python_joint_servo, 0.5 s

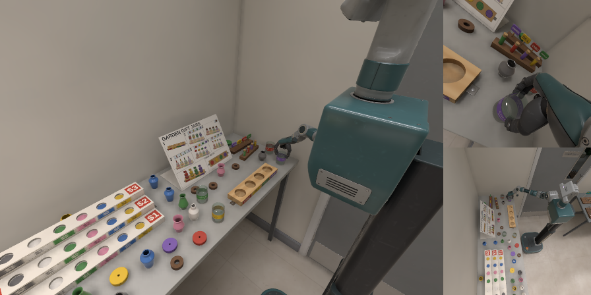R joints -6 40 23 70 61 -52 -38, 425 -546 65, 0 1 -100, 100 -2 0, 50, tips 15 13 124, 24 78 126, 6 78 125, -10 40 66, -21 39 59. Torso joints 912. Base. Camera 9 539 780, 54 -65 -53, -76 -65 3
arm.servo_j([-0.105, 0.691, 0.400, 1.228, 1.069, -0.909, -0.661])
arm.gripper.move(0.050)
arm.move_thumb(0.015, 0.013, 0.124)
arm.move_index(0.024, 0.078, 0.126)
arm.move_middle(0.006, 0.078, 0.125)
arm.move_ring(-0.010, 0.040, 0.066)
arm.move_little(-0.021, 0.039, 0.059)
torso.move(0.912)
base.move(0.000, 0.000, 0.000)

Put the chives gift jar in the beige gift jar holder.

arm.servo_j([-0.145, 0.704, 0.421, 1.323, 1.042, -0.945, -0.573])
arm.gripper.move(0.033)
arm.move_thumb(0.020, 0.061, 0.108)
arm.move_index(0.022, 0.053, 0.119)
arm.move_middle(0.006, 0.053, 0.117)
arm.move_ring(-0.010, 0.040, 0.060)
arm.move_little(-0.021, 0.039, 0.055)
